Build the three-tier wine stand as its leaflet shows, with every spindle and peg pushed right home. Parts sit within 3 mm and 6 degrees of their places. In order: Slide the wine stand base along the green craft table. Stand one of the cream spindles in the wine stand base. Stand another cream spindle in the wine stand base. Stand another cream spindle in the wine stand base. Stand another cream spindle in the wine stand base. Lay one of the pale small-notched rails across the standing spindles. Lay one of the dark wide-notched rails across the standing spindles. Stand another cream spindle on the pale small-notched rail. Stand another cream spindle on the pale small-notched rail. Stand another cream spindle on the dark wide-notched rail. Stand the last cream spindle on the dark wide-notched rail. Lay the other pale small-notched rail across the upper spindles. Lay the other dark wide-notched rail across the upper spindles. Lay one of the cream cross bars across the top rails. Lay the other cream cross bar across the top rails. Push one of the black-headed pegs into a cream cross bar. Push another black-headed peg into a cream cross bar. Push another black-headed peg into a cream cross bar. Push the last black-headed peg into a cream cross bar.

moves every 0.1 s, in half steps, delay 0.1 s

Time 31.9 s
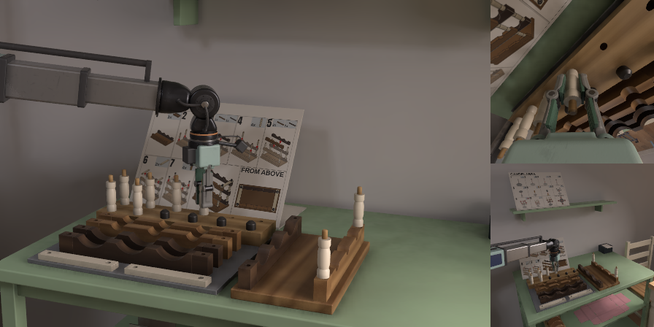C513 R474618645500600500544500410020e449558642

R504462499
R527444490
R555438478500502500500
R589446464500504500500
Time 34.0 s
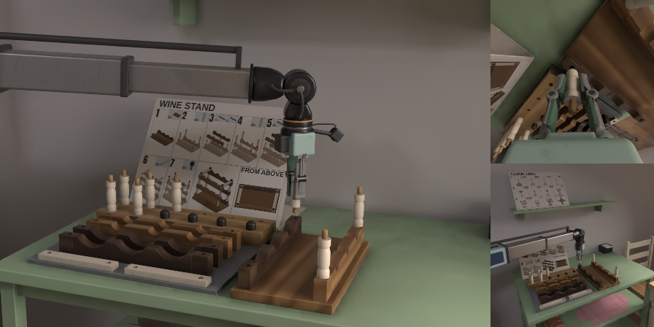C513 R525607624500600500537500407020e500549623

R500524500
R500524500
R500524500
R500520500
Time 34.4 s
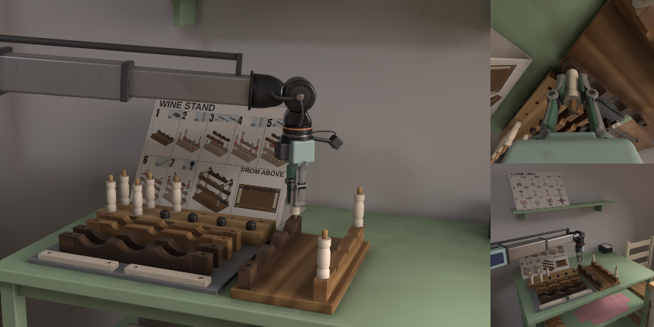C513 R525611624500600500537500407020e500553623

R500512500
R500506500
hold
hold
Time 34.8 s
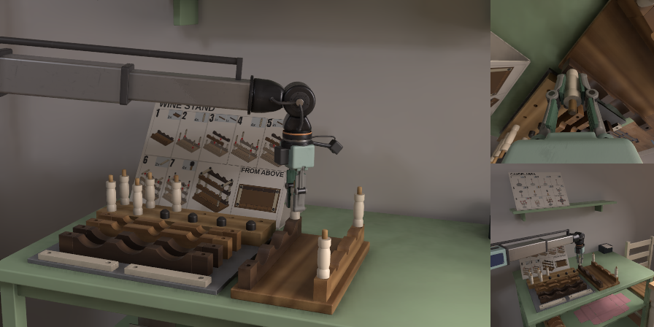C513 R525614624500600500537500407020e500555624

R500500500
hold
hold
hold
R500502500500500500519
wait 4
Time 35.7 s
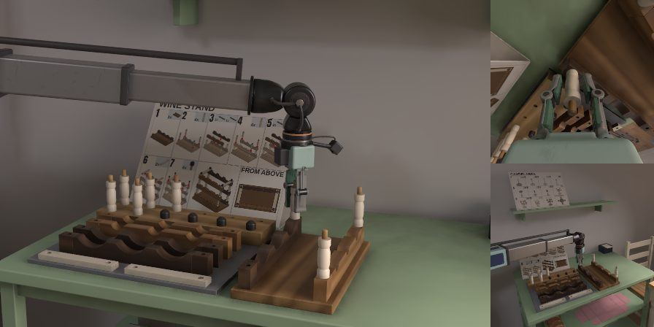C513 R525614624500600500537500407039e500555624

hold
R500492500
R500474498
R500448498
R499416498
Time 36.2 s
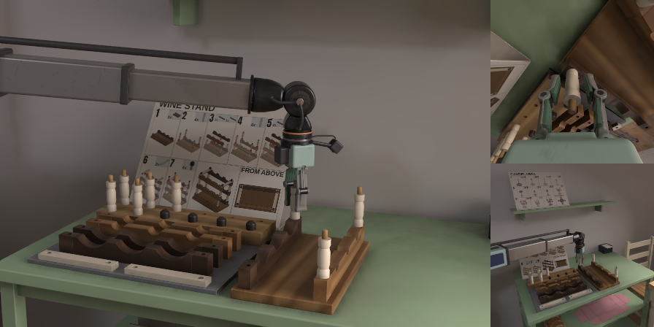C513 R525611624500600500537500407039e500551623

R484402504500502500500
R448412520500504500500
R410438538500504500500
R383466548500506500500
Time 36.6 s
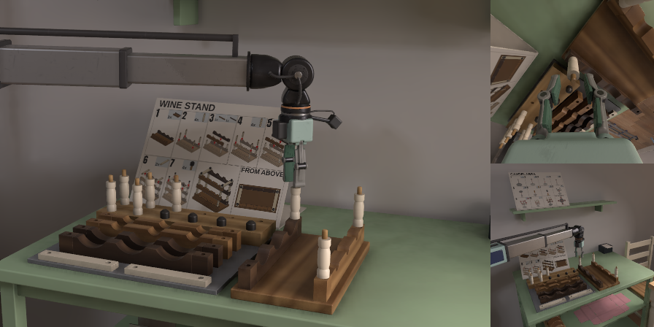C513 R522598624500600500536500407039e497541624

R372488551500506500500
R368498552500508500500
R367502554
R367502554500506502500
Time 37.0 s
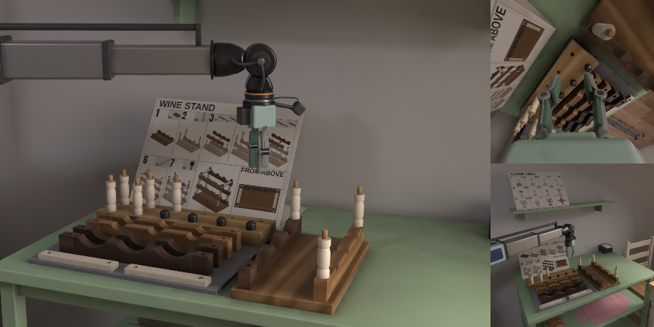C513 R502594633501600500533500405039e476537632

R367502554500506502500
R368502552500508502500
R370504552502508500500
R377508550502506500500
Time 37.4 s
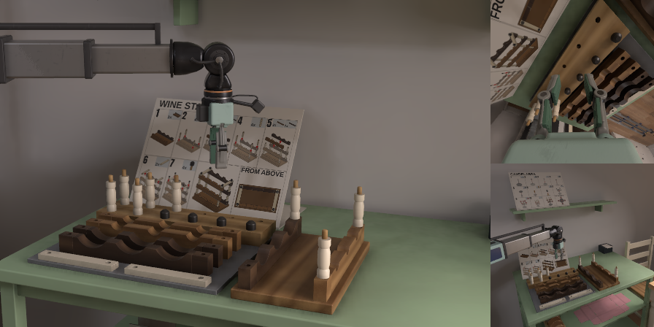C513 R479594642500600499529499404039e454537640

R393516544502506500500
R423526530
R452530519
R477522509
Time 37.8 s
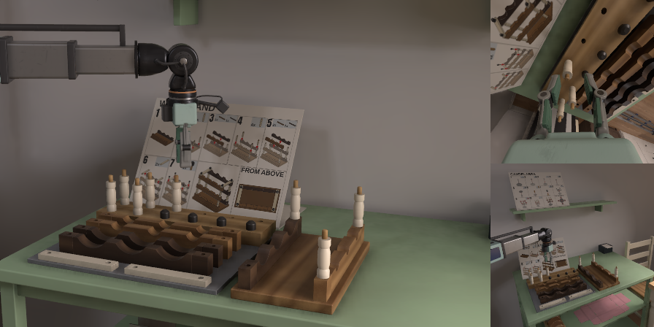C513 R460596650501600500525500403039e435539646

hold
hold
hold
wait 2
R500522500
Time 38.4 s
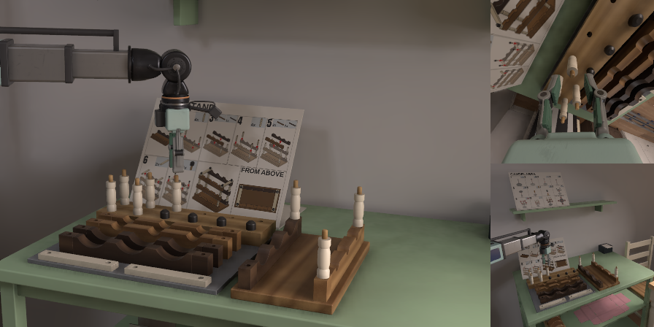C513 R457599651500600500525500403039e433542647

R500548500498500501500
R500574500
R500588500
R500582500
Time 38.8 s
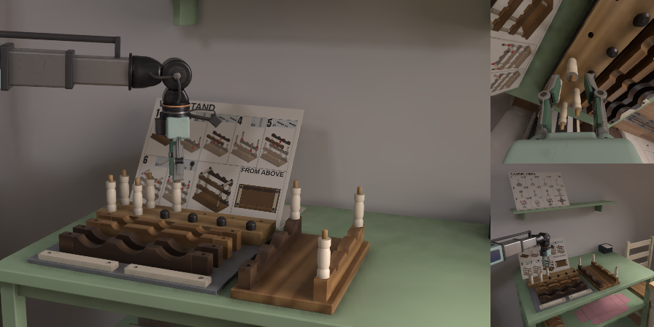C513 R457606651500600499525500403039e433547647

R500568500
R500542500
hold
hold
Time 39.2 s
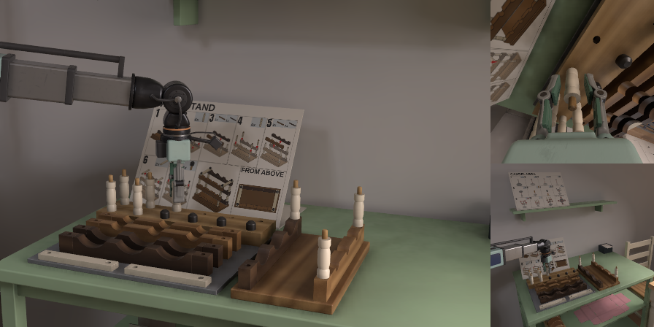C513 R457618651499600499525499403039e433558647

hold
hold
R500500500500500500460
hold
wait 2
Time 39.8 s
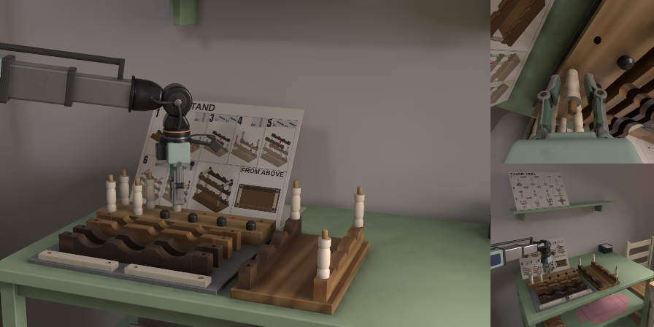C513 R457619651500600499525499403037e433558647

hold
hold
R500490500
R500472500
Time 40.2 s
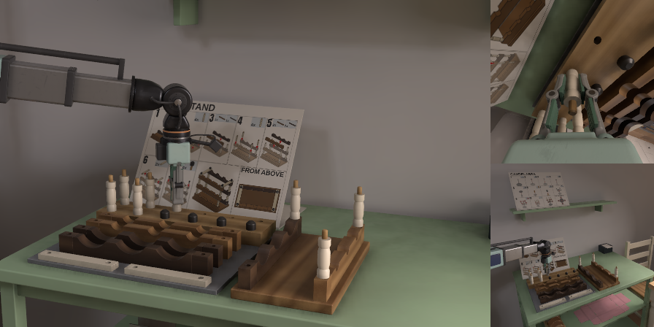C513 R457619651500600499525499403020e433558647

R504448491
R510426476500502500500
R521422449
R534434420
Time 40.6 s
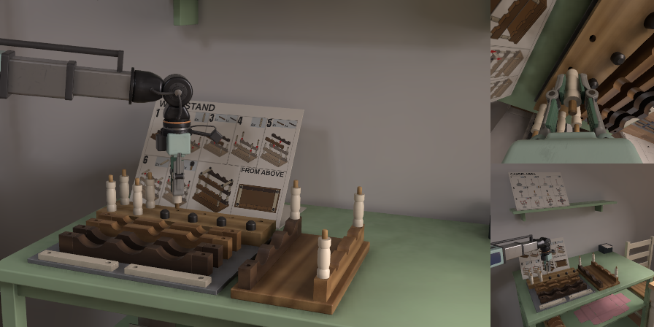C513 R458609649500600499525499403020e434549644

R544456397500502500500
R549476384500504500500
R550488379
R553496377500504500500
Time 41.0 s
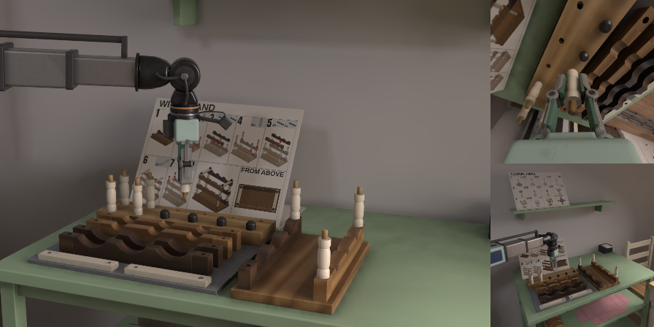C513 R464602634500600500524500403020e440544633

R553500377
R553500377498504500500
R550500379
R550500379498504500500
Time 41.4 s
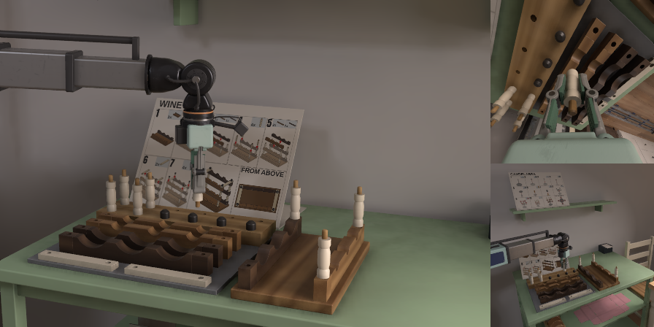C513 R473602613499600500522500402020e449544614

R552500379
R553500377500502500500
R553500377500504500500
R551500377
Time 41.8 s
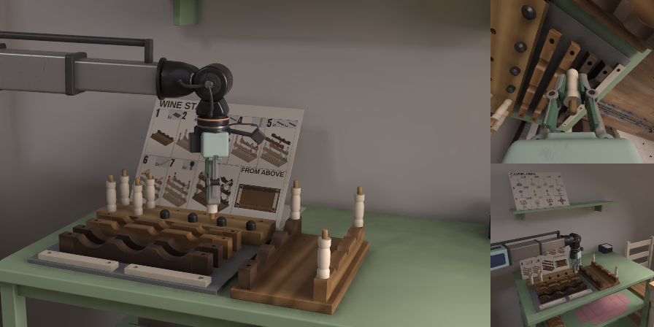C513 R482602592499600500520500402020e458544596

R551500377
R551500377498502500500
R550502380498504500500
R548506386
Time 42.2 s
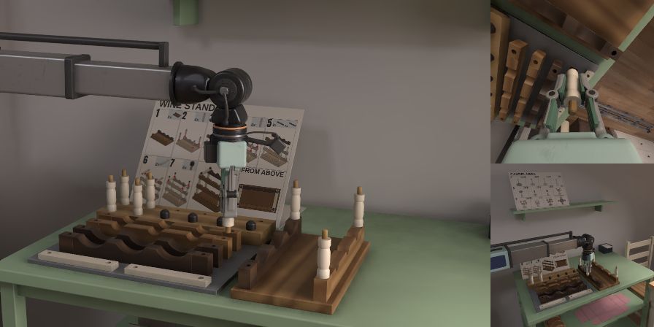C513 R491602571499600500518500402020e467544577

R540516405
R529528433500502500500
R516528461
hold
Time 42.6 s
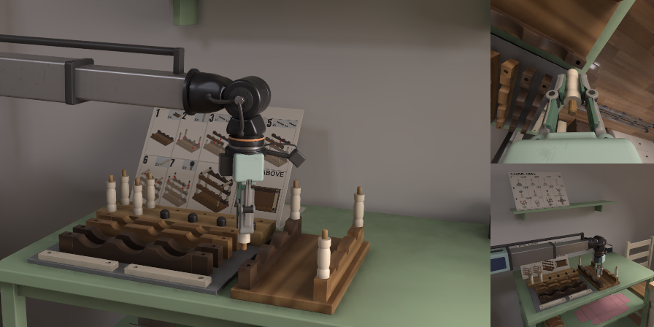C513 R498604554499600500517500401020e474546562

R501506496
R500502500
hold
hold
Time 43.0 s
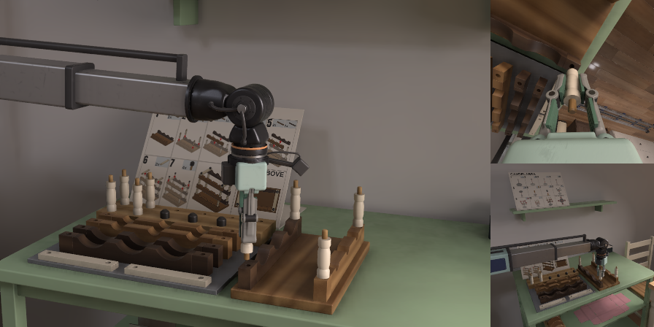C513 R498606552499600500516500401020e475548560

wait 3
R500500502
hold
hold
R502506500
R504512501
R503518503
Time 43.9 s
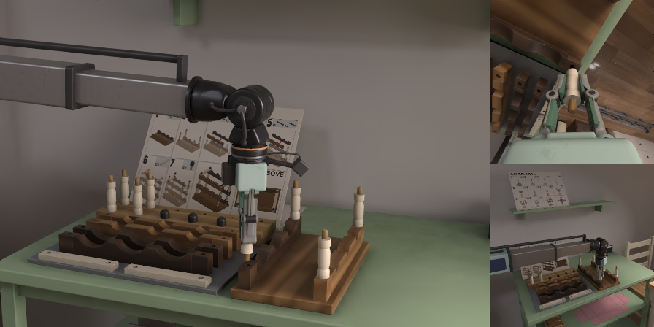C513 R499607552499600500516500401020e475549560

R501520502
R502522500
R500524500
R500526500
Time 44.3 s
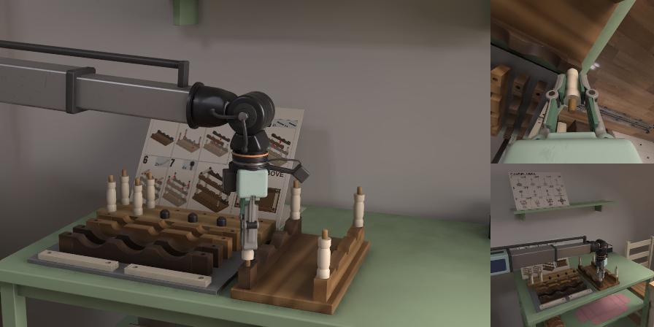C513 R499610553499600500516500401020e476551561

R500522500
hold
hold
R502506500500500500517
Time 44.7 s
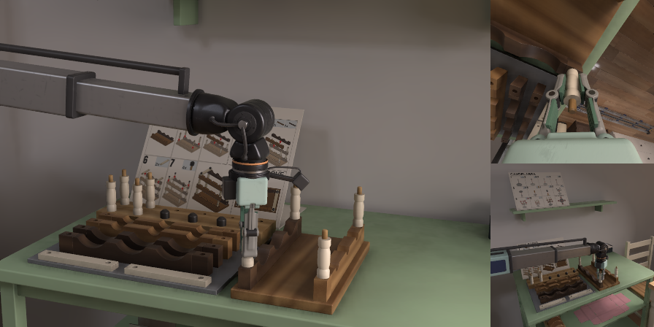C513 R499613553499600500516500401020e476554561

hold
hold
hold
R498494500
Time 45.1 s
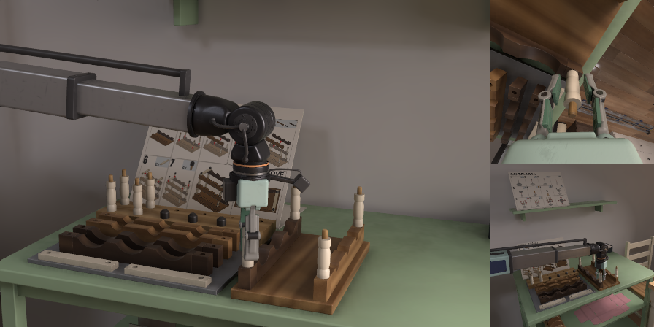C513 R499614553499600500516500401037e476555561

R498478500
R498458500
R498426500
R495404503500502500500
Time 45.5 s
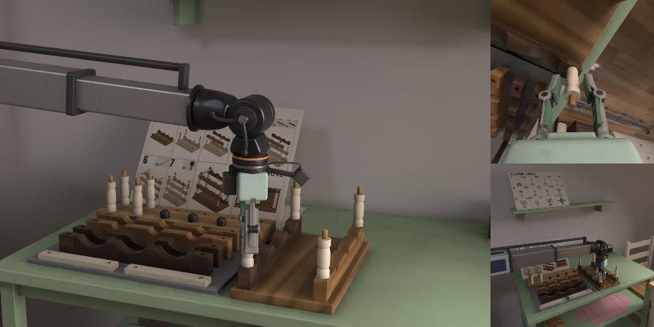C513 R499609553499600500516500401037e476552561

R478400521500508500500
R458412547500514500500
R437448573500520500500
R424486591500524500500
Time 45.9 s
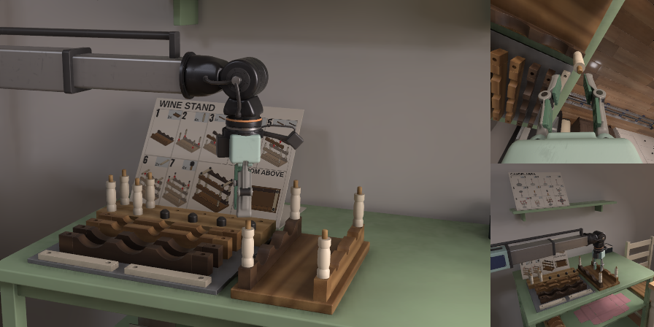C513 R495593557499600500511500401037e472538564

R417518597500526500500
R416532599500526500500
R416538599500526500500
R416542599500526500500
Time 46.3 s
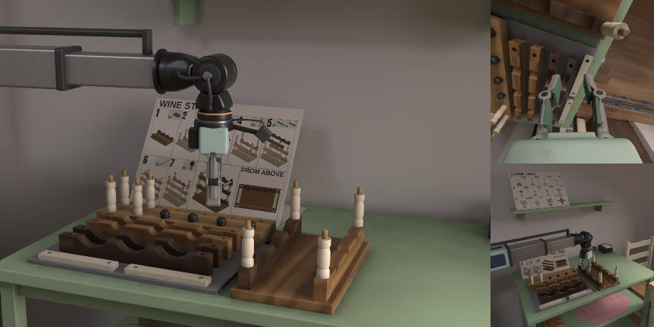C513 R479597576500600499494499400037e455539582

R416542599502526500500
R416542599502526500500
R417542597502526499500
R417544597500526500500
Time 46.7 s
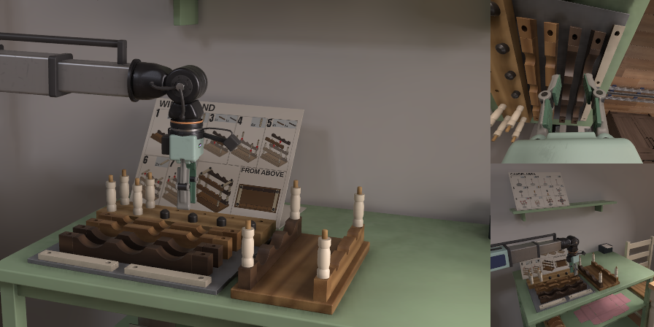C513 R467603591500600500480500402037e444544593

R419544593500524500500
R428546585500522500500
R447548563500516500500
R468544537500512500500
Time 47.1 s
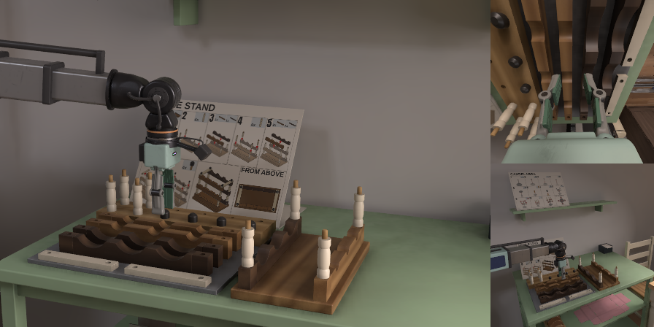C513 R453611606500600499467499406037e430551608

R485532519502506500500
R494516507
hold
hold
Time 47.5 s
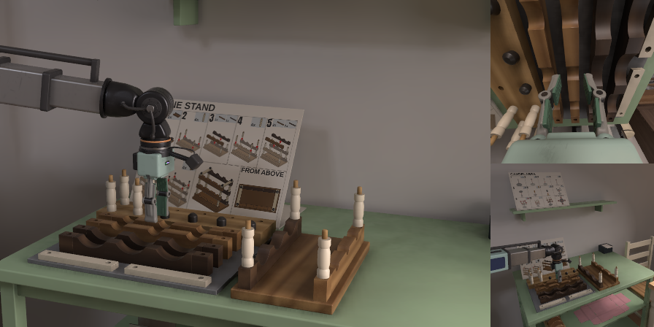C513 R451616610500600500463500407037e426556612

hold
R500516498
R501534496
R501554496
R500564498
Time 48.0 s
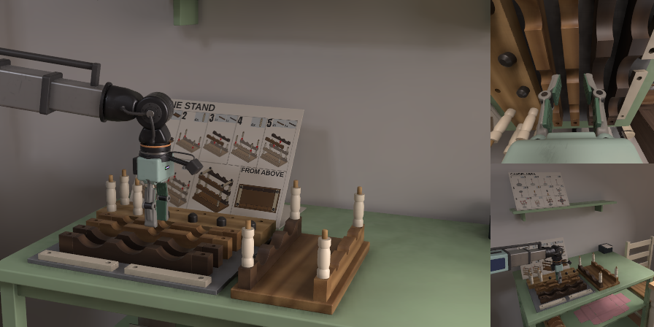C513 R451620610500600500463500407037e426560611

R500562500
R500550500
R500532500
hold
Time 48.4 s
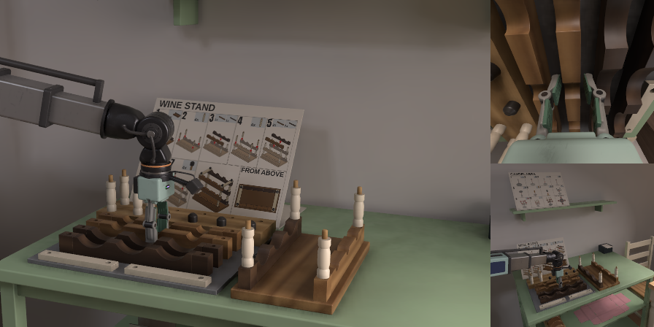C513 R451630609500600500463500407037e426567611

hold
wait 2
R500500500500500500463
hold
hold
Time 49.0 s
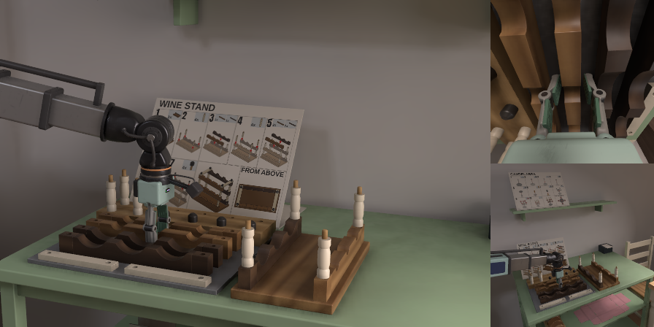C513 R451630609500600500463500407037e426568611

hold
hold
hold
R500490500
R500472500500502500500
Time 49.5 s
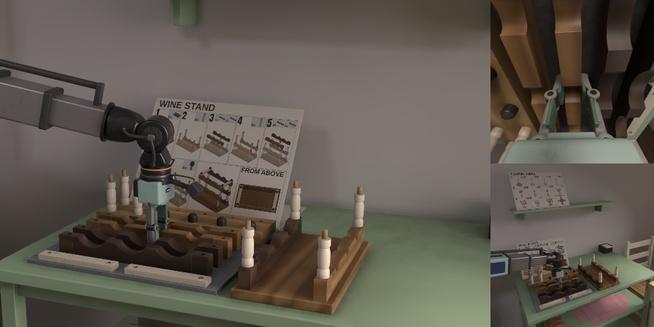C513 R451630610500600500463500407024e426568611

R507444498500508500500
R516414496500518500500
R534396488500528500500
R556392481500538500500
